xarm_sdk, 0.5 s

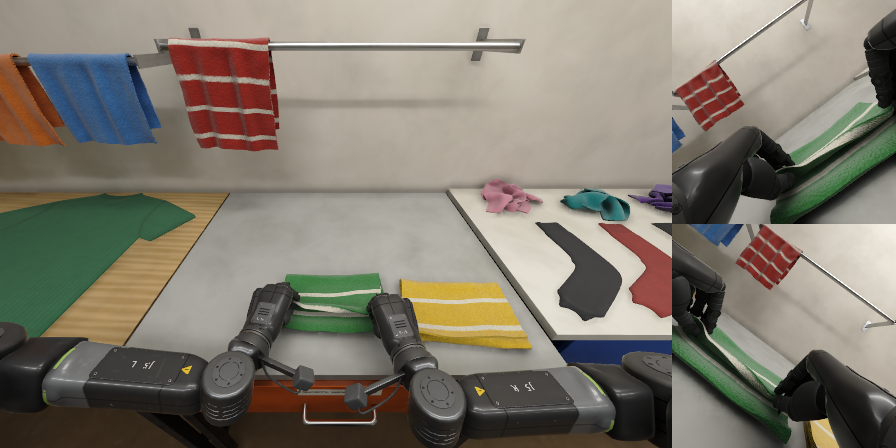R 459 -80 207, 63 13 -77, 76 11 64, 0, tips 15 39 125, 20 53 126, 4 47 125, -12 47 122, -27 49 109. L 483 99 206, 63 -13 -77, -76 12 -64, 1, tips 15 -38 125, 23 -54 127, 4 -53 126, -12 -47 121, -27 -49 109. Base. Head 0 30. Camera 146 0 681, 80 0 -60, 0 -100 0
right.set_servo_cartesian([459.3, -79.9, 206.5, 140.2, -1.4, 99.7])
right.set_gripper_position(0)
right.move_thumb(15.1, 38.9, 125.4)
right.move_index(20.2, 52.6, 126.1)
right.move_middle(3.5, 46.6, 125.5)
right.move_ring(-12.3, 46.5, 121.5)
right.move_little(-27.1, 48.6, 109.2)
left.set_servo_cartesian([483.2, 99.4, 206.4, -140.1, -1.4, -100.1])
left.set_gripper_position(7)
left.move_thumb(15.2, -37.8, 125.0)
left.move_index(23.4, -54.0, 126.7)
left.move_middle(3.6, -53.2, 126.4)
left.move_ring(-12.5, -46.6, 121.2)
left.move_little(-27.1, -48.9, 109.4)
base.move(0.0, 0.0, 0.0)
head.move(0.1, 29.8)

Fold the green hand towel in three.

right.set_servo_cartesian([456.2, -83.1, 206.5, 140.2, -1.4, 99.7])
right.move_thumb(17.2, 61.9, 116.4)
right.move_index(20.0, 37.0, 120.5)
right.move_middle(4.2, 40.8, 122.0)
right.move_little(-27.5, 49.3, 109.2)
left.set_servo_cartesian([483.2, 98.5, 206.4, -140.1, -1.3, -100.1])
left.set_gripper_position(0)
left.move_thumb(17.1, -59.3, 116.8)
left.move_index(19.9, -40.0, 121.5)
left.move_middle(4.4, -45.0, 122.3)
left.move_ring(-12.4, -46.5, 121.2)
left.move_little(-27.5, -49.2, 109.4)
base.move(0.1, 0.0, 0.0)
